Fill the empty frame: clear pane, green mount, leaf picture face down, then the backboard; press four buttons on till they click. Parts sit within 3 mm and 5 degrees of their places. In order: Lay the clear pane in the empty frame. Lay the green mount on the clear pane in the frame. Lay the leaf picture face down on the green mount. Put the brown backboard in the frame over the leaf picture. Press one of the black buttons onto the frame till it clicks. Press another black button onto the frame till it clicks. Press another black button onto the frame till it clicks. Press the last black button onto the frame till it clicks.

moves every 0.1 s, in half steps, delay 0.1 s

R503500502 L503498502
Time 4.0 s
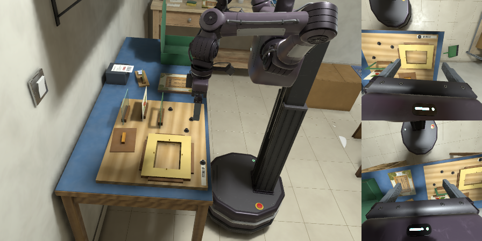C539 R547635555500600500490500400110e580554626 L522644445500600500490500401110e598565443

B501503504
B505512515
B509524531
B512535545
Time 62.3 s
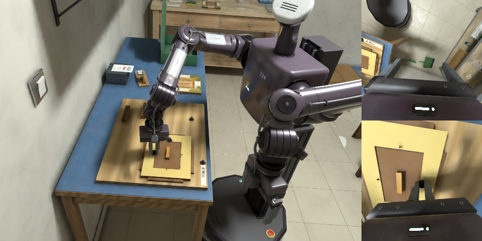C539 R484711456500600501402500483013e511615521 L558657362500600500528500404110e628578389

R503498502
R503486502
R505470506
R516460525499510502500
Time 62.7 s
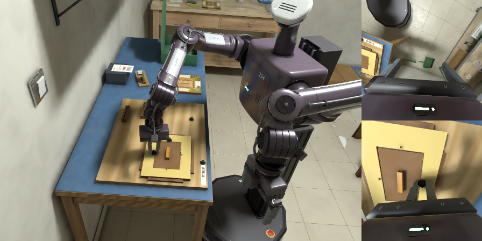C539 R485706456500600500401500483020e511613522 L558657362500600500528500404110e629578389

R530462550499520502500
R544476571500528500500
R551494581500534500500e494480578
R555502584500536500500e501478576
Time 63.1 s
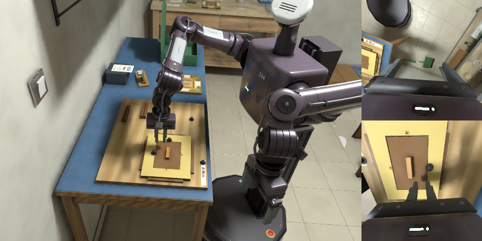C539 R495703472499600500400499506020e508609538 L558657363500600500528500404110e629578389

R555502584501536498500e501490578
R556504582500536497500e502502577
R555504584500536500500
R553504585500536500500
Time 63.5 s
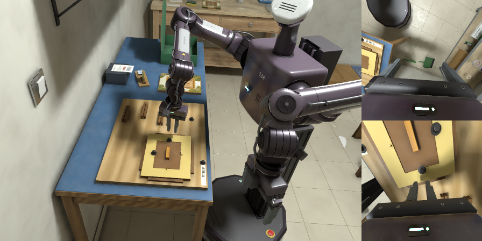C539 R506703490499600500406499533020e509608557 L558657362500600500528500404110e629578389

R555502584500536500500
R555502584501536498500e524490571
R553502583501536498500e531488568
R553502580500534500500e533504572
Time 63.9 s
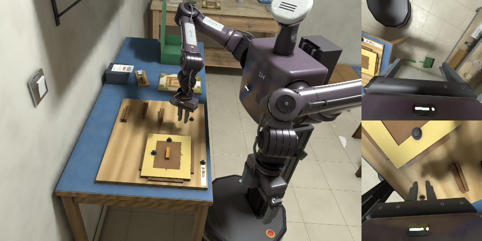C539 R517704506500600500417500555020e515607574 L558657362500600500528500404110e629578389

R549504575500532500500e533514570
R535502557501524498500
R523502535501514498500
R512502517
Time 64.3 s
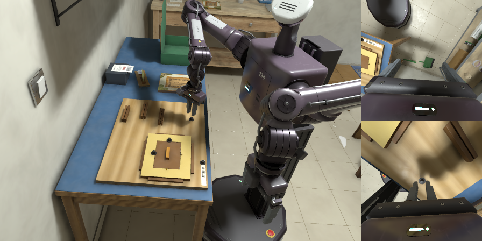C539 R525705519500600500428500570020e520610587 L558657363500600500528500404110e629578389

R504500505500502500500
hold
hold
R502510501
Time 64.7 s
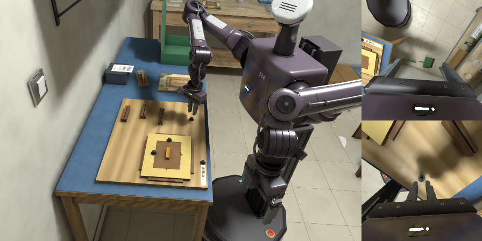C539 R525705519500600500429500570020e521610587 L558657362500600500528500404110e629578389

R502524501
R502536501
R502538501
R502530501
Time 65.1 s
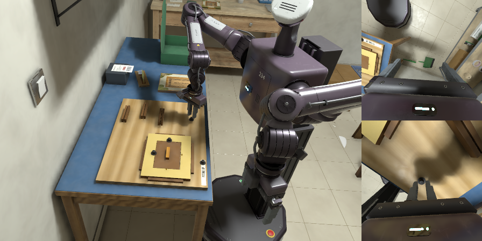C539 R525712519500600500429500570020e518613586 L558657362500600500528500404110e629578389

R502518501
R502508501
hold
R502500501
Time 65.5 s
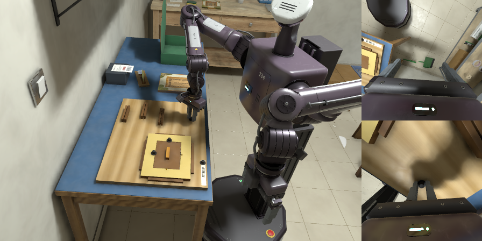C539 R525714518500600500429500570020e518615585 L558657362500600500528500404110e629578389

R502500501500500500480
hold
hold
hold
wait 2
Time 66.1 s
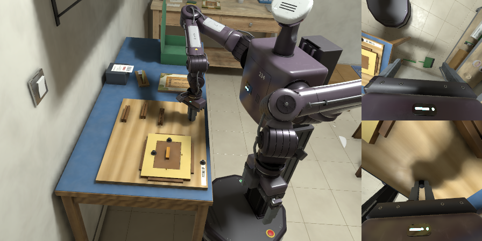C539 R525714518500600500429500570013e518615585 L558657362500600500528500404110e629578389

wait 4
R502502501
hold
hold
R502488501
R501470498500498500500
R498454479500496500500
R493448457500496500500e489460459
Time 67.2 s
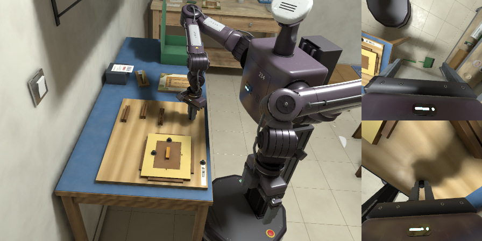C539 R525710518500600500428500570013e518612584 L558657363500600500528500404110e629578389

R486464429500492500500
R484488405500490500500
R483500397500488500500
R483500397499488502500
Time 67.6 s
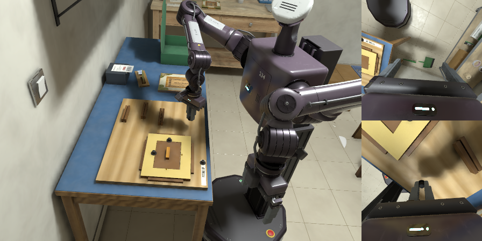C539 R522704500500600501424500565013e511607564 L558657362500600500528500404110e629578389

R483498400497488500500e485494401
R485498401497488500500
R482498401499490502500
R482500401500490500500
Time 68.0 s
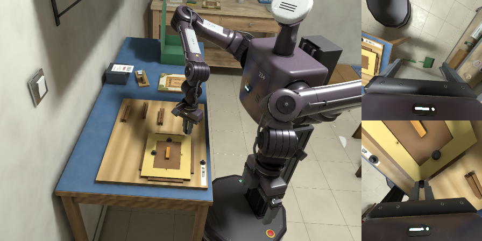C539 R518704477500600501418500558013e509606542 L558657362500600500528500404110e629578389

R482502404500488500500
R483504412497490500500
R489512442497494500500
R495520474499496502500
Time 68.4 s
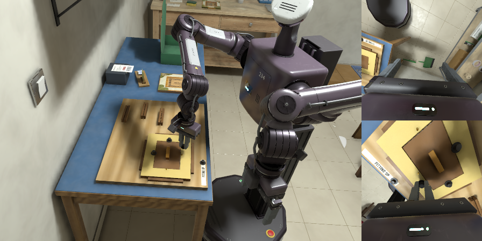C539 R514705457500600501414500551013e511608525 L558657362500600500528500404110e629578389

R499514494
hold
hold
hold
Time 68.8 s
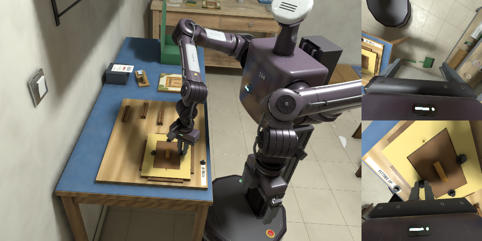C539 R513708455500600500414500550013e511609523 L558657363500600500528500404110e629578389

R502500501
hold
R500502503
R500506503
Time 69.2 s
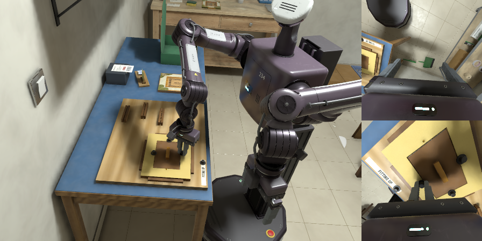C539 R513708454500600500414500550013e511610523 L558657362500600500528500404110e629578389

R500510503
R500512503
R502510501
hold
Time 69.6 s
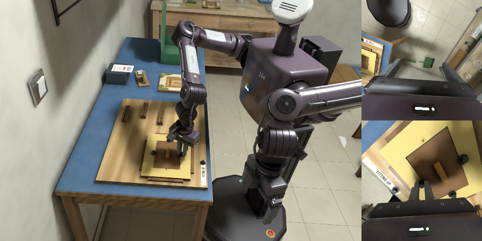C539 R513710455500600501414500550013e511611523 L558657362500600500528500404110e629578389

R502504501
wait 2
R502514501
R502522501
R502528501
